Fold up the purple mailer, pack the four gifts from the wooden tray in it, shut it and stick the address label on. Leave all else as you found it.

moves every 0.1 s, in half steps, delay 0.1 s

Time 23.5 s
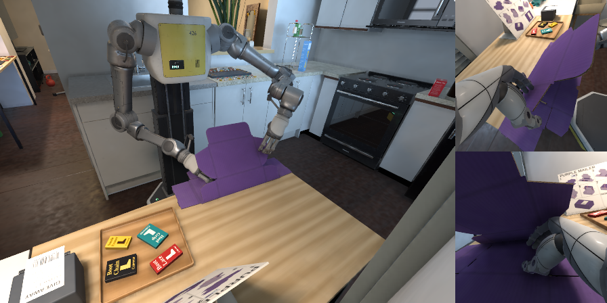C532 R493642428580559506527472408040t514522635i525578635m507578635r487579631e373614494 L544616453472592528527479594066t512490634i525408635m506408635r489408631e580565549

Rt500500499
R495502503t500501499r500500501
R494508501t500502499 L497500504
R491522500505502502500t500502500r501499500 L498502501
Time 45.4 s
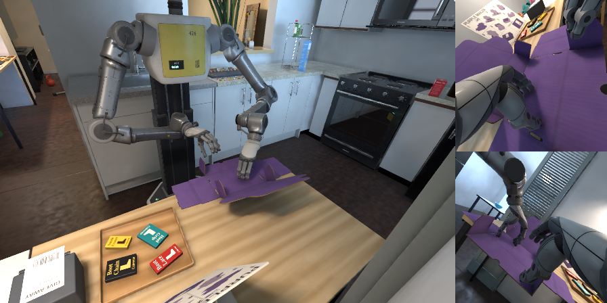C532 R485631456547577457557436448081t511502634i525599635m507599635r489600631e371604448 L524645439500600499535501594066t512492633i525409636m507410635r489408631e560590546

R494522506486500482500
R490544510472500469500e504506512
R489560508473498471500e515508510
R498560496482498480500e522508504
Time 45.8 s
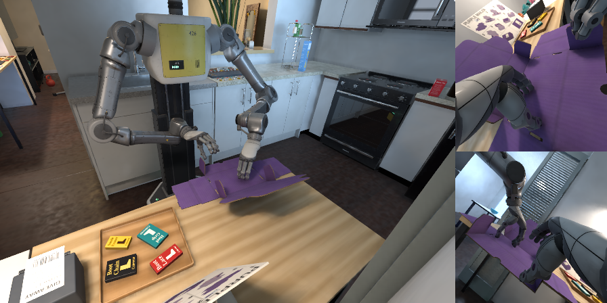C532 R484635457555567450549426454081t511502634i525599635m507599635r489600631e370604449 L524645439500600499535501594066t512492633i525409636m507410635r489408631e560590546

R508550480
R516532466
R524508456
R527490454506500506500
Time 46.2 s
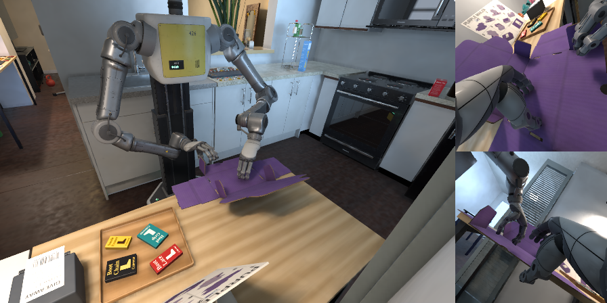C532 R485644453561557445542418461081t511502634i525599635m507599635r489600631e375605449 L524645439500600499535501594066t512492633i525409636m507410635r489408631e560590546

R523474463518502520500
R518466479529502532500e489486479
R516464483534500538500e497486477
R519468481537498539500t501504500e511488474
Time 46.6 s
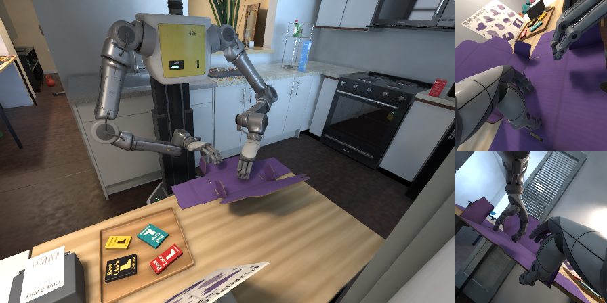C532 R490641446552570452552429452084t510499633i525599635m507599635r489600631e375603445 L524645439500600499534501594066t512491633i525409636m506410635r489408631e560590546

R522472477537498539500t501506501e527488470
R523476474538500541500t501507501e545486460
R522484473536500542500e557482454
R523492474536500542500t501508501e564478450
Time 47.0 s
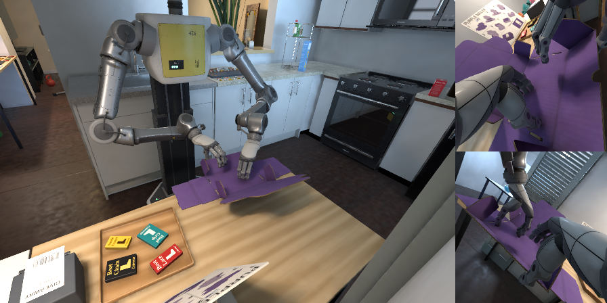C532 R493637442530592474568461438085t510499633i525599635m507599635r489600631e379600438 L524645439500600499534501594066t512491633i524408636m506410635r489408631e559590546

R522498473536500542500e568472450
R521500471536500542500t501509501e571468451
R516506471534500538500t501510501e566470458
R514514470531500538500e560472464
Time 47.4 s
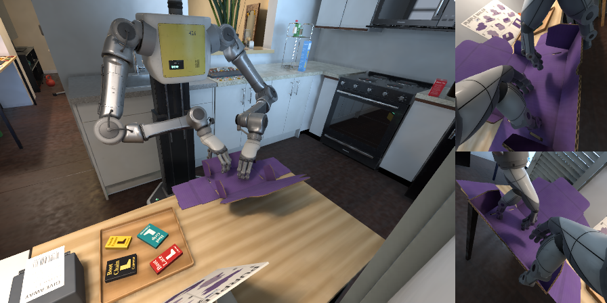C532 R495637438502600499574498433084t510499633i525599635m507599635r489600631e391595429 L524645439500600499534501594066t512491633i524408636m506410635r489408631e559590546

R506522469526502532500t502510501e547476473
R503530471520502525500
R498532479513502516500t502510501
R496528488
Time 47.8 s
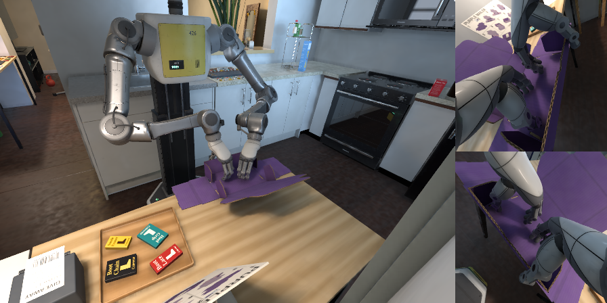C532 R496640435480596519572528436081t511502633i525599635m507599635r489600631e401590423 L524645439500600499534501594066t512491633i524408636m506409635r489408631e559590546

R494522494t501507501i500501500
Rt501505501m500503500
Rt500504501i499503500
Rt500502501i499504500m499505500
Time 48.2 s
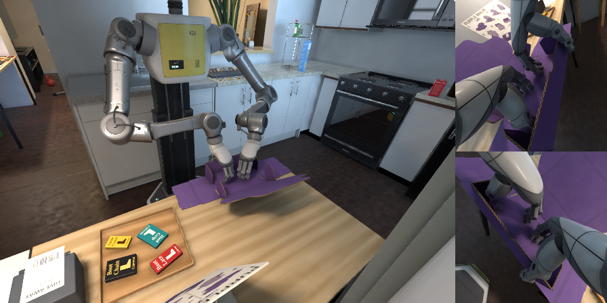C532 R497642434479596520572529436074t511506634i525597635m507597635r489600631e402590423 L524645439500600499534501594066t512491633i524408636m506409635r489408631e559590546

Rt500502501i499505501
Rt500501501m499506501
Rt500502500i499506500m500505501 L500512504m500499500
Rt500502500i499507499 L502472499t499505501i500496501m500494501r500495501
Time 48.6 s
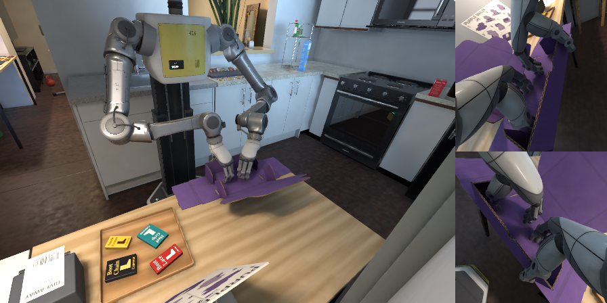C532 R497641434480596520572528436078t511504635i525596636m506599635r489600631e401590423 L524645439500600499534501594066t512491633i524408636m506409635r489408631e559590546

Rt500501500i500504500m500500501r500498500 L506426494503500501500t498513501i500487501m500486501r500486501
Rt500505500i500501500m501498500r500495500 L513398491503496505500t498514500i500481499m500481500r500481500
Rt500506500i500501500r500495500 L522402495507488512500t498514498m500485499r500485499
Rt500504500 L538430503510476524500
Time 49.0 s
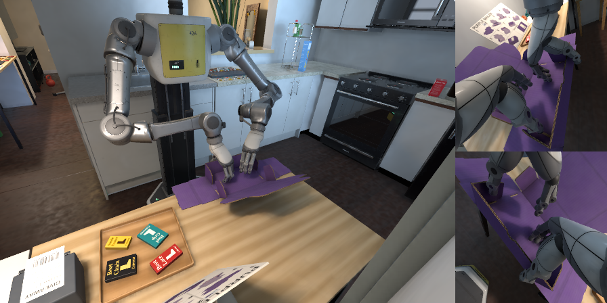C532 R497642433480596520572528436076t511504634i525595636m506597635r489597631e401590423 L526631438498600500532500595096t510504634i525391636m506392636r489391632e564586544

Rt499500500i499503499 L552452508514466535500
Rt499498500i499504499m500501500 L559466514517462541500
Rt499498500 L561470513516460543500
Ri500505500 L564478509516460543500
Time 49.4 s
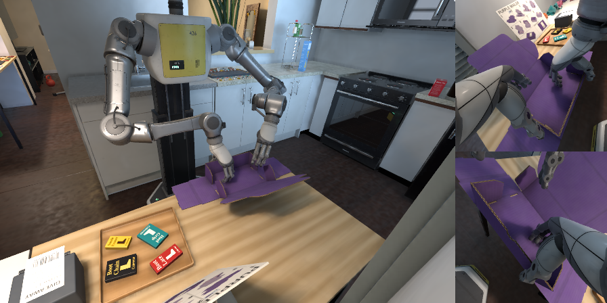C532 R497642433480596520572528436077t511503634i525595635m507597634r489595631e401590423 L536621440473596507510496599104t509510633i525388635m506388635r489387631e570580547

Rt499500500 L565486504517460541500
Rm500501501 L569492497517460541500
L568498496517460541500
Rt500501500 L568500496517458541500
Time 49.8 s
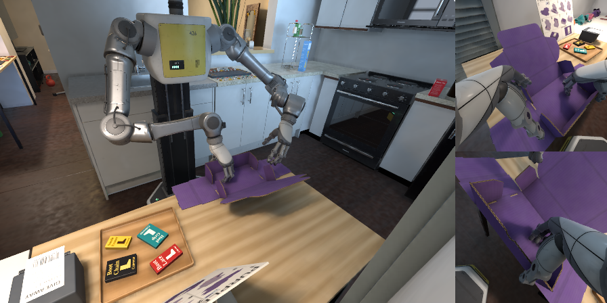C532 R497642433480596520572528436080t510501634i525595635m507597635r489595631e401590423 L548618441443582505485483597104t509510633i525388635m506388635r489387631e572577551

L567500494517460541500
R490520498t500501500 L562508489515460542500
L556518482514460540500
L549528474516458539500
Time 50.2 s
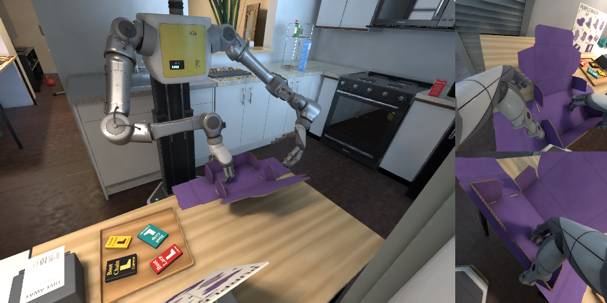C532 R497642433480596520572528436080t510500633i525595635m506597635r489595631e401590423 L561618439421561494466464587104t509510633i525388635m506388635r489387631e572576551

Rt500501500i500505500 L548532470517460541500
L545536469517460541500
L536536470516460539500
L498534471512462539500
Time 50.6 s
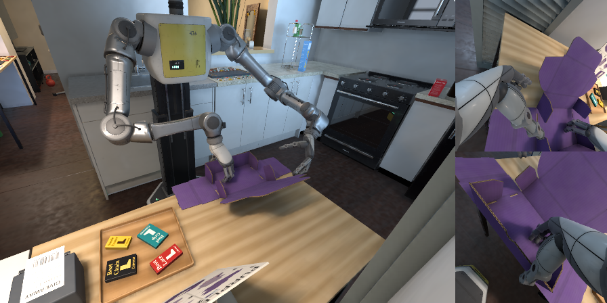C532 R497642433480596519572528436080t510500633i525595635m506597635r489595631e401590423 L571624432410538476457443570104t509510633i525388635m506388635r489387631e570579544

L456530473507466539500
L427524473501474531500
L417512472498482522500
L416506470496488514500
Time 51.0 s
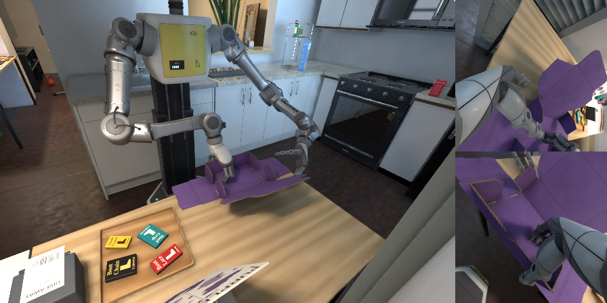C532 R497642433480596519572528436080t510500633i525595635m506597635r489595631e401590423 L562629426411516458460430559104t509510633i525388635m506388635r489387631e563586543

L422502476493492508500
L438494503486496499500
L452486533476500490500
L463492549465500480500e469526573
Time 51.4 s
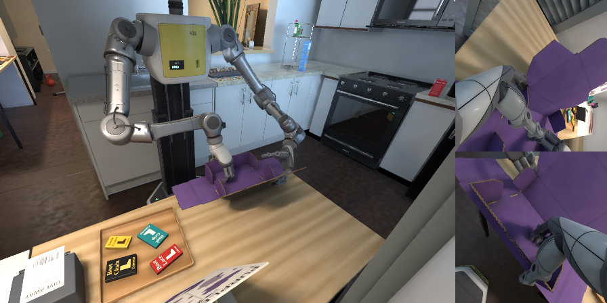C532 R497642433480596520572528436080t510500633i525595635m506597635r489595631e401590423 L548628423412510453459433562104t509510633i524388635m506388635r489387631e556593546

L464506551455502474500
L465516541450500474500i501500500
L469516530455498479500
L477512517471498488500
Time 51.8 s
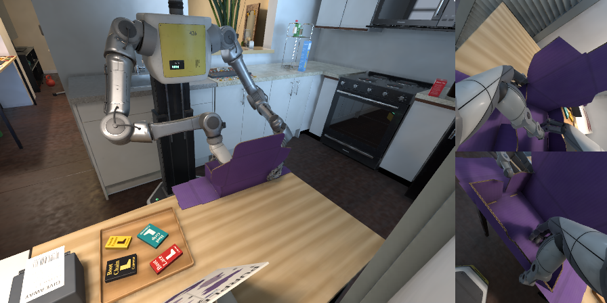C532 R497642433480596519572528436080t510500633i525595635m506597635r489595631e401590423 L542629432414510450450463578104t509510633i525387635m506388635r489386631e548599560

hold
Li500501500
Li499501500
Lt500503499i501493497m500491498r498489497
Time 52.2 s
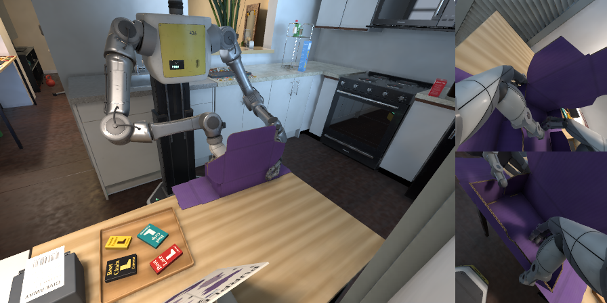C532 R497642433480596519572528436080t510500633i525595635m506597635r489595631e401590423 L540630434415509448448471581104t509510633i525388635m506388635r489386631e542603563

Lt498512495i501494498m500490498
Lt498514495m500491499
Lt499512495i501494498m500495500r500498499
Li500495498m500496500
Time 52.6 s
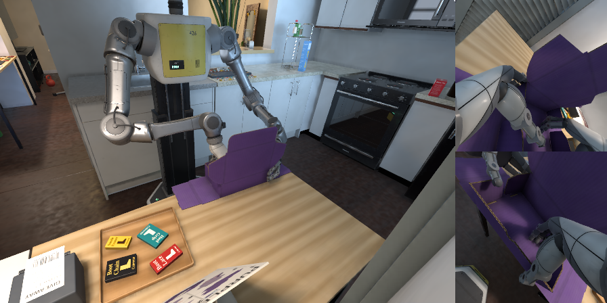C532 R497642433480596519572528436080t510500633i525595635m506597635r489595631e401590423 L540630434415509449448471581104t508520629i526383633m506377634r487376628e542603563

Li500495498
Li499495497
Li499495497
Li499495497
